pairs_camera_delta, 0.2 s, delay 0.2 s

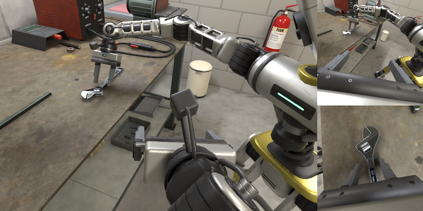R -232 -99 923, -20 97 13, -95 -22 21, 52. L 30 52 385, -7 -20 98, 99 6 8, 110. Camera 502, 7 -81 -59

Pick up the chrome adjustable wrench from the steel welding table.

R: position x=-2 y=+10 z=+7 rotation rx=+0.0 ry=-0.3 rz=-0.2 | L: position x=+0 y=+0 z=+0
